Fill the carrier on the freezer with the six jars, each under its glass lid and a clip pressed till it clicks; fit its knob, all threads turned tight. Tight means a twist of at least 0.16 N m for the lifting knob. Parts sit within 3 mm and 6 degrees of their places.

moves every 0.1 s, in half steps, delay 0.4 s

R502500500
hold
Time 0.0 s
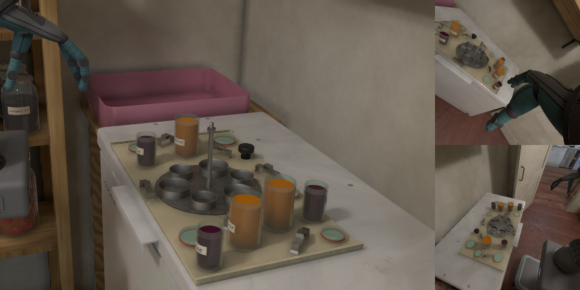C523 R443562441500600500596500529081t513490603i518589604m503590605e358532475

Re508490514
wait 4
B500499500
B502492503
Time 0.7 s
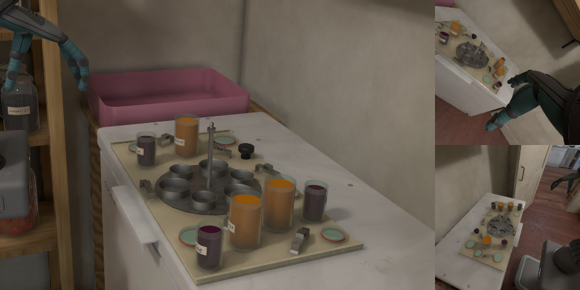C523 R443562441500600500596500529081t513490603i518589604m503590605e358531477

B505479507
B508464511
B511451514
B513443517
B514438519
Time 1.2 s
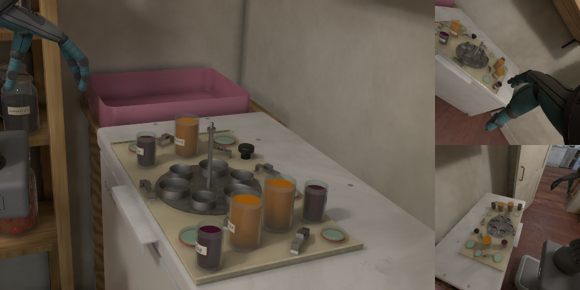C523 R444562441500600500596500529081t513490603i518589604m503590605e359531476

B514438519
B513441518
B512449516
B509460512
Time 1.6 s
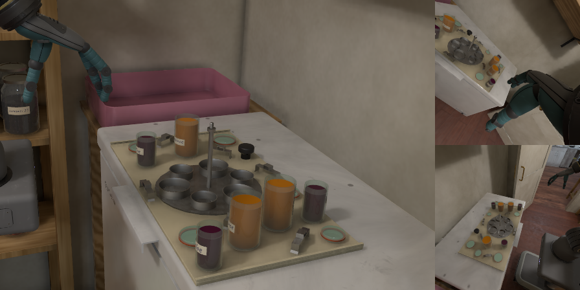C523 R455562427500600500595500533081t513490603i518589604m503590605e369531460

B506473508
hold
hold
hold
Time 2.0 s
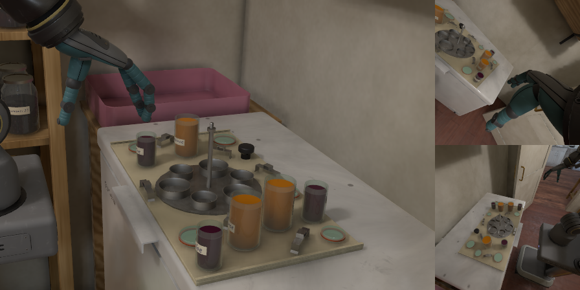C523 R471562410500600500593500537081t513490603i518589604m503590605e383531439

hold
hold
hold
hold
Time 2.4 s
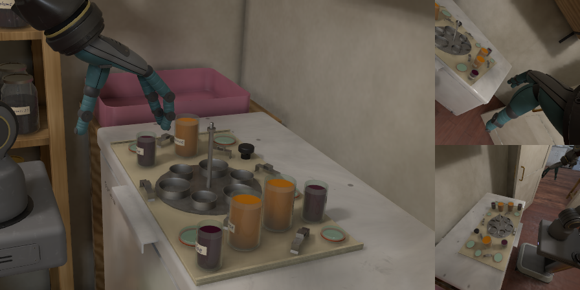C523 R476562406500600500592500539081t513490603i518589604m503590605e388531433

R506494506t500502501i500498501m500497500
R512492514t500508501i500492501m500492500
R524506530t500511501i500489501m500488500
R534530546t500507500i500489500m500488500
R546560562t500505500i500496500m500495500
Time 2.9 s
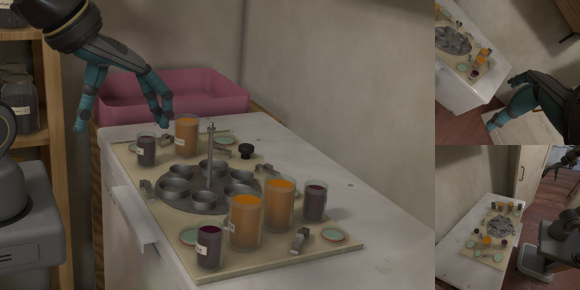C523 R476562406500600500592500539081t513490603i518589604m503590605e388531433

R554582572m500499500
R560594578500502500500t500511501i500494501m500497500
R559598580t500503500i500498500m500498500
R559600582t500509500i500495500m500497500
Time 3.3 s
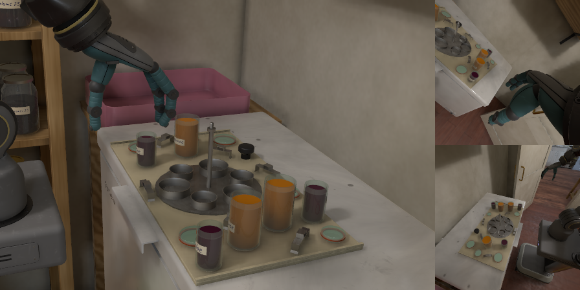C523 R478563410500600500592500539067t513499605i518578605m503579605e388530434

R559602582t501519498i500489499m500493499
R559602582t500497500i500502500m500501500
R557602580t500493500m500502500
R554602578
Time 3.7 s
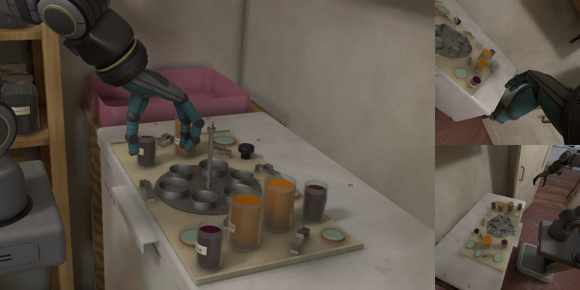C523 R487577422500600500592500538056t513506605i518574606m503575605e391529436

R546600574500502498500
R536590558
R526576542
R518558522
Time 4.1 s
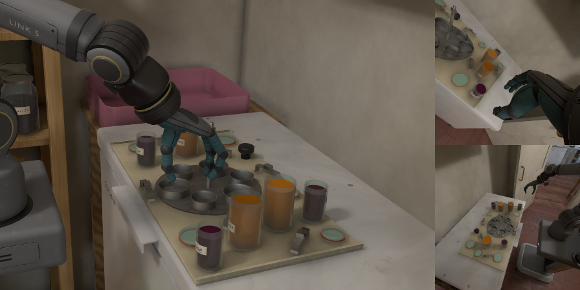C523 R497594435499600500593500538051t513509605i518572606m503574605e400526437

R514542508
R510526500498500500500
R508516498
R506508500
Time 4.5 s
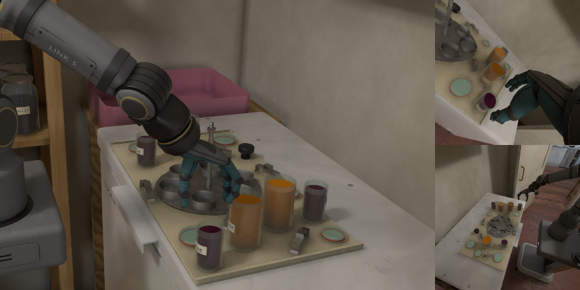C523 R503609446500600500593500537059t513504605i518575606m503575605e411525437

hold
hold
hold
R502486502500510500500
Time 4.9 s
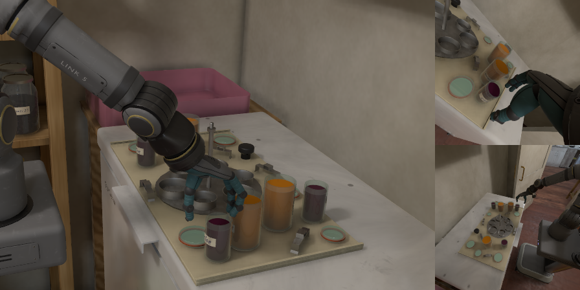C523 R505615447500600500593500537059t513504605i518575606m503575605e415527435

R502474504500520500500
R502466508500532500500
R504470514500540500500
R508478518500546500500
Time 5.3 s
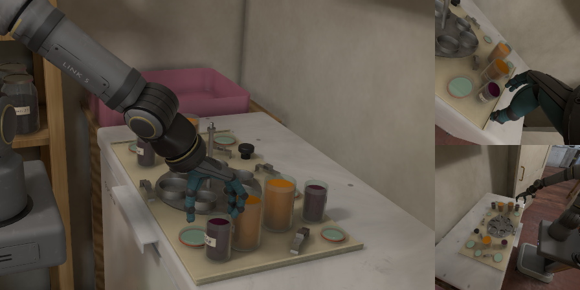C523 R505615447500600500593500537059t513504605i518575606m503575605e416527435

R510488524500548500500
R512494526500550500500
R512500526500548502500
R514512524502546500500
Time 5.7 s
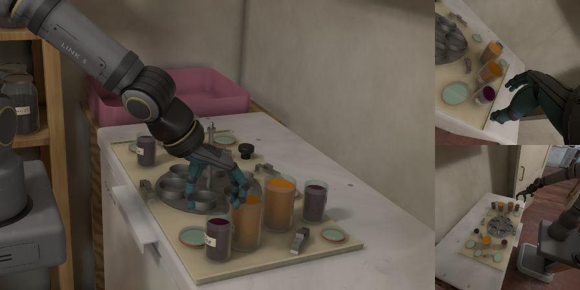C523 R505610448500600500598500520059t513504605i518575606m503575605e414523445

R512524520502542500500
R510530510500530498500
R508530502
R506522496500508500500
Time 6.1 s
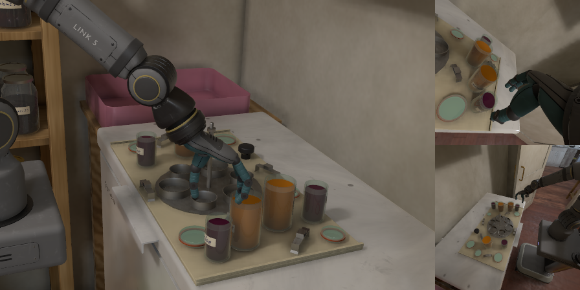C523 R507609452499600499600501492059t513504605i518575606m503575605e414521457

R506516494
hold
hold
hold
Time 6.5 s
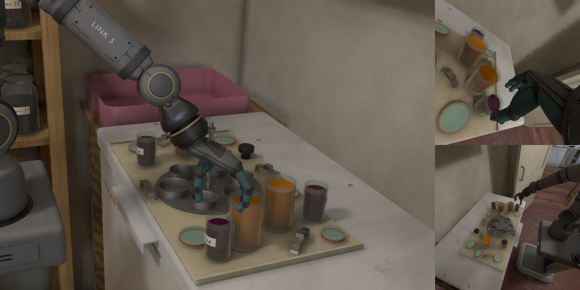C523 R508614454500600500597500476059t513504605i518575606m503575605e418522462

hold
R500518500
R500538498
R500554498
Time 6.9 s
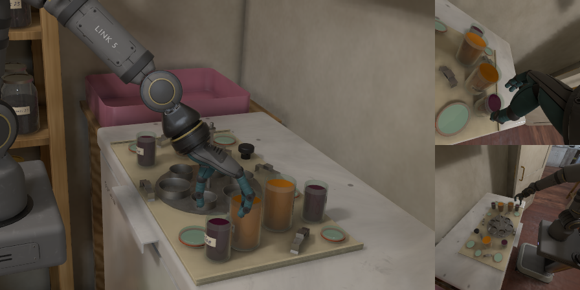C523 R509615453499600500597500475059t513504605i518575606m503575605e420522464

R500558498
R500546498
R500534498
R502518500
hold
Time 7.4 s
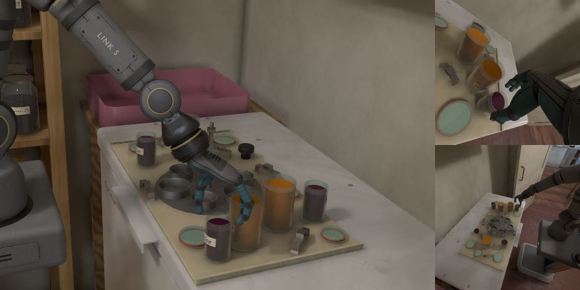C523 R509620453499600500597501475059t513504605i518575606m503575605e424523466

hold
hold
hold
hold
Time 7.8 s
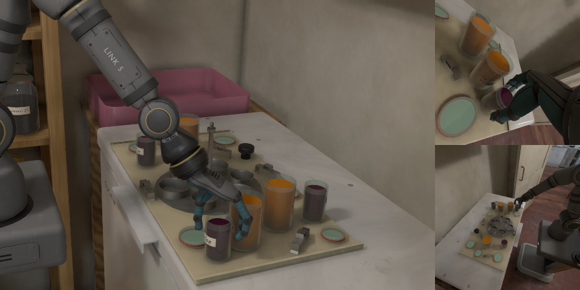C523 R509626453499600500597501475059t513504605i518575606m503575605e428524468

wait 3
Rt500505500i500497500m500494500
Rt500510500i500491500m500489500
Rt500511500i500490500m500488500
Rt500511500i500490500m500488500
Rt500497500i500490500m500495500
Rt500503499i500497499m500499499
Rt501516497i500492498m500496498
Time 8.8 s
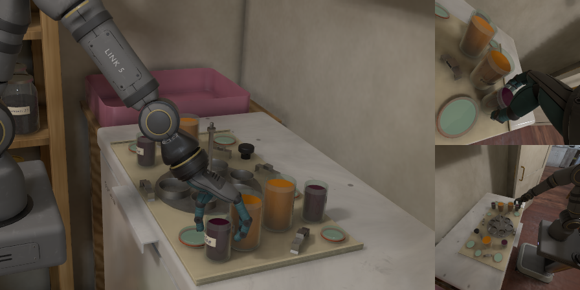C523 R509627453500600500597500475052t513507605i518572606m503571605e429524468

Rt502530493i499487496m500494498
R502490498t502532492i499483496m500491498
R502476500t502531491i499480495m500489497
R498452504m501488497
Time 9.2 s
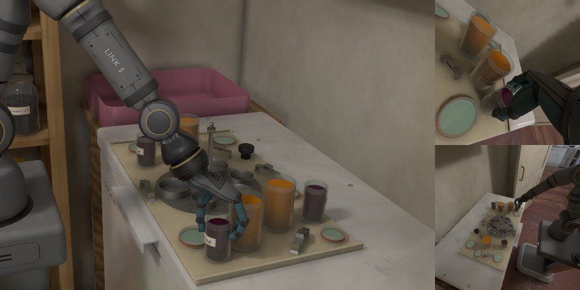C523 R509627453500600500597500475042t513509605i518564606m503563605e429524468

R486428512500498498500
R472422522502498500500
R456432532e411488411
R442448540500502502500
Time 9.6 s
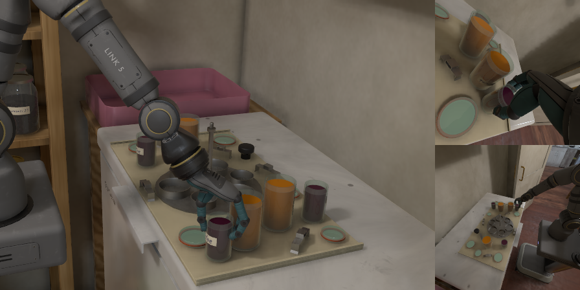C523 R509626453500600500597500475039t513513604i518565605m503564605e428524468

R428464556
R416476573498502498500
R425492590
R449500600
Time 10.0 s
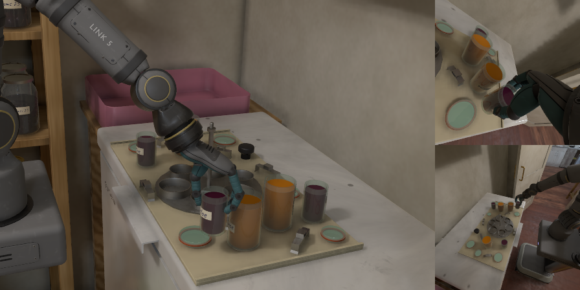C523 R505614456499600501597501476038t513513604i518564605m503563605e416521460

R489504610
R523506618
R549508618
R561514610
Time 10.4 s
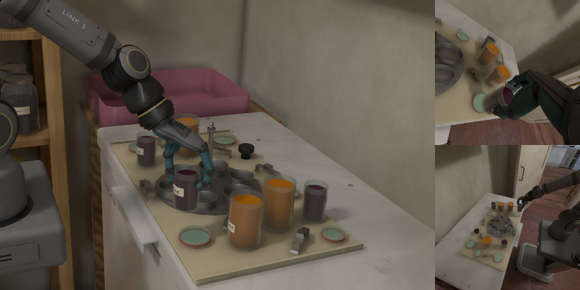C523 R492610467500600500597500475038t513513604i518564605m503563605e403522449

R555522588
R542530562
R526532532
R514528510
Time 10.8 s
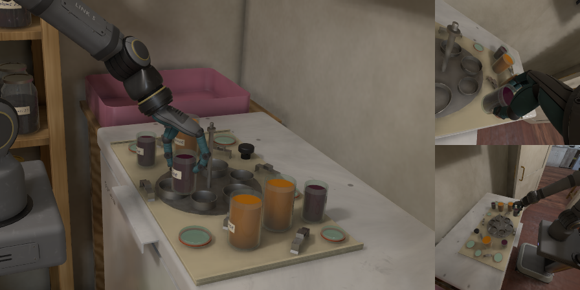C523 R493611485500600500597500475038t513513604i518564605m503563605e410521458

R508520498
R504512496
hold
R502502498
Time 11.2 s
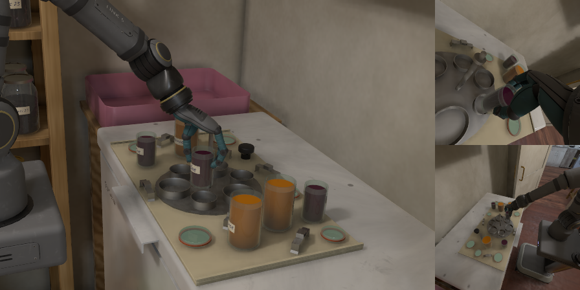C523 R501615498500600500597500475038t513513604i518564605m503563605e419522471

hold
hold
hold
R500506500
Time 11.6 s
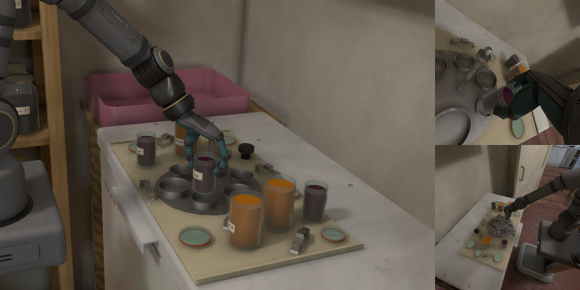C523 R502618498500600500597500475038t513513604i518564605m503563605e421523473

R498516502
R498526502
R498530502
R500528500
R500526500
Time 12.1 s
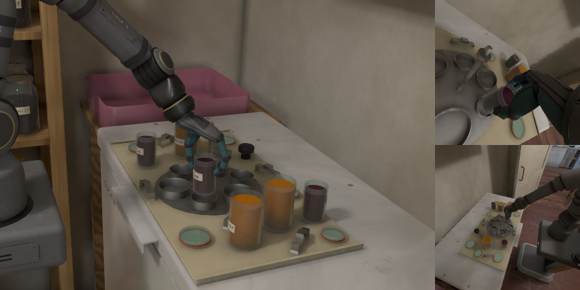C523 R502619498500600500597500475038t513513604i518564605m503563605e421523473

R500520500
R500516500
R500508500
hold
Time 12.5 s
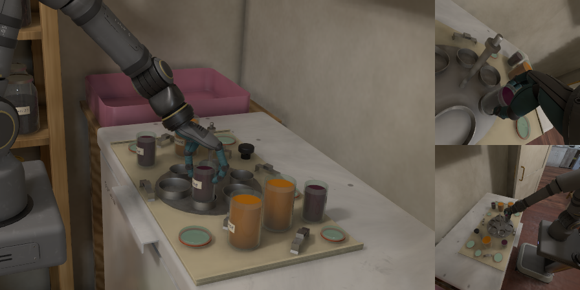C523 R502624498500600500597500475038t513513604i518565605m503563605e423524476

hold
hold
Rt501516497i499489498m500494498
R500500500t500499500i500499500m500499500
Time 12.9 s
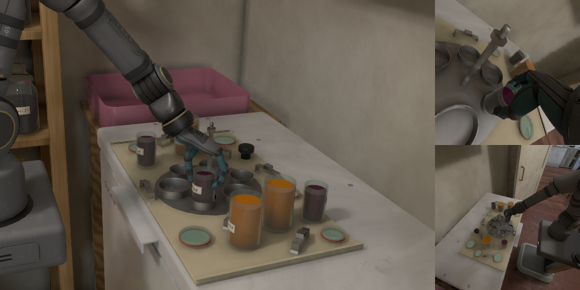C523 R501626498500600500597500475038t513513604i518565605m503564605e424525478

R500498500i500501500m500501500
Rt500499500i500502500m500502500
R500496500t500499500i500502500m500502500
R500494500t500498500i500502500m500502500
R502482500t500492500i500508500m501508500
R506466498t500492500i500509500m501510500
R522440496t500494500i500507500m500507500
R544420490i500502500m500503500
R576412486i500499500
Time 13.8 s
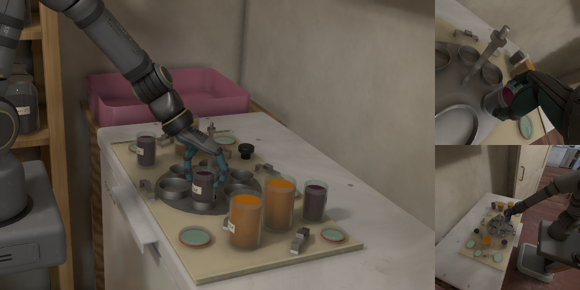C523 R501626498500600500597500475045t513510604i518568605m503567605e424525478

R600418483
R622432481t500501500
R632450477
R640470477
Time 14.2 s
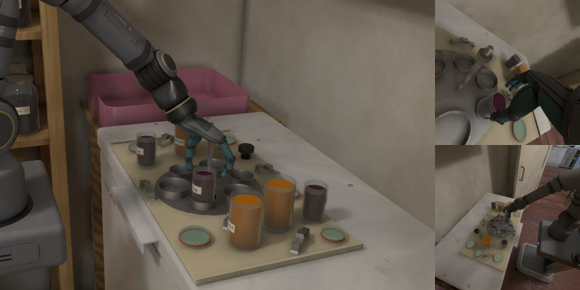C523 R504618498500600500597500475060t513503604i518576605m503575605e422523474

R642490477
R640512479
R630528481
R606542485
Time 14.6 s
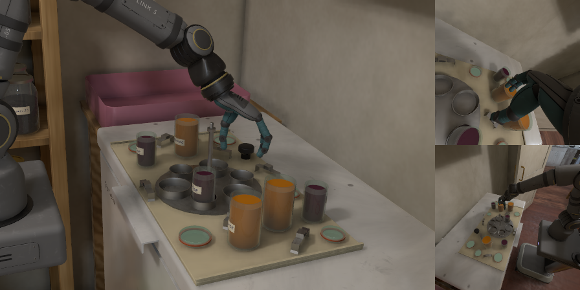C523 R522605495499600500597501475059t513503604i518575605m504575605e429526476

R580548489
R550546490
R526538492
R512526494
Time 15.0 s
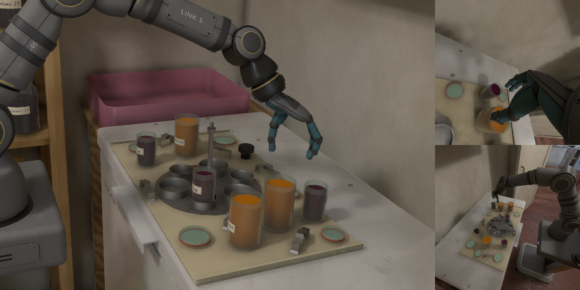C523 R545605492499600500597501475059t513504604i518575605m504575605e446536479

R506516494
hold
R502504498
hold
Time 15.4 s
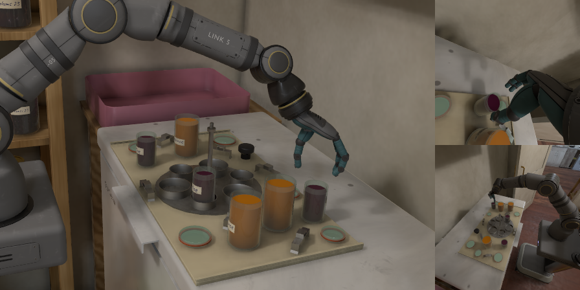C523 R555613490499600500597501475059t513504604i518575605m504575605e455544479

hold
hold
R500518498
R500536498
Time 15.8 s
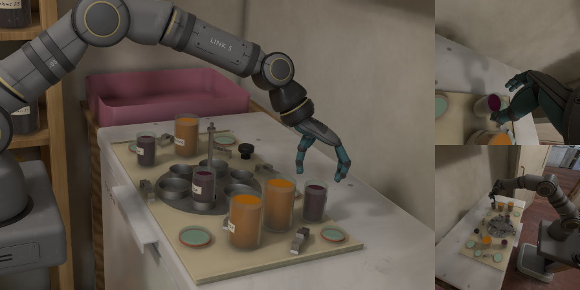C523 R556615489500600500597500475059t513504604i518575605m504575605e456545479

R498554498
R498556498
R500546498
R500532498
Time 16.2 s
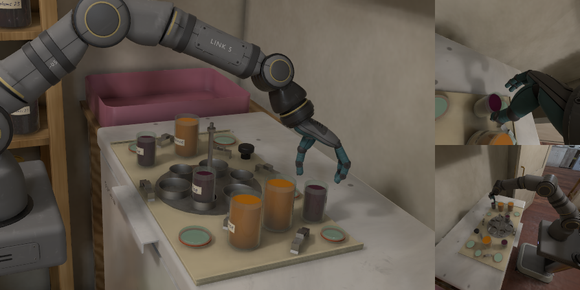C523 R556616489500600500597500475059t513504604i518575605m504575605e456546480

R500518498
hold
hold
hold
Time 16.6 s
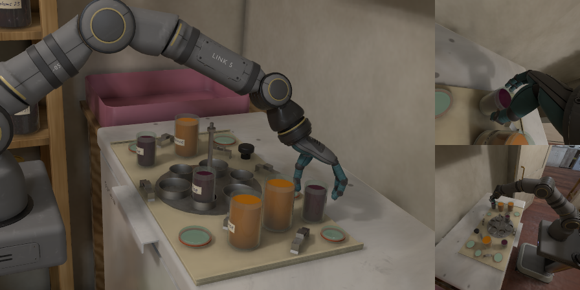C523 R556625489500600500597500475059t513504604i518575605m504575605e458548481

hold
Rt500506500i500495500m500494500
Rt500512500i500489500m500489500
Rt500512500i500488500m500488500
Rt500511500i500488500m500488500
Rt500504500i500498500m500500499
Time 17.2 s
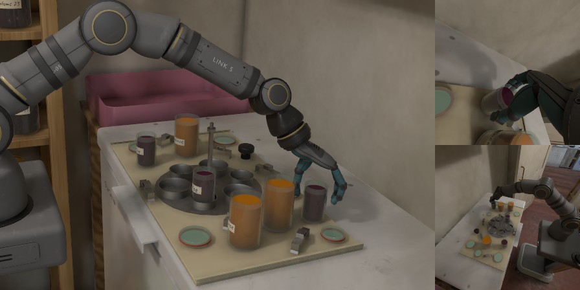C523 R556627489500600500597500475059t513504604i518575605m504575605e459549481

Rt501516497i499492498m500498498
Rt502527493i499486496m500495497
Rt503529492i499483496m500493498
R500492502t503530491i499479495m500489498
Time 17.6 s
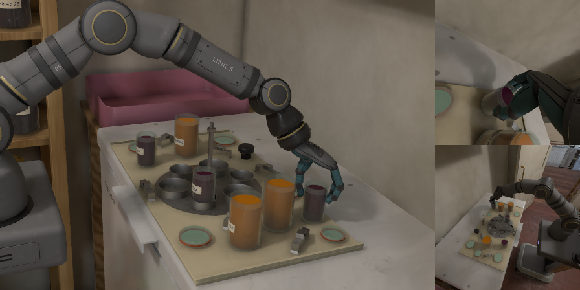C523 R556627489500600500597500475041t512511605i518565606m503565606e459549481

R496478506i499478495m501488498
R482464520
R458456542
R434454568500502500500
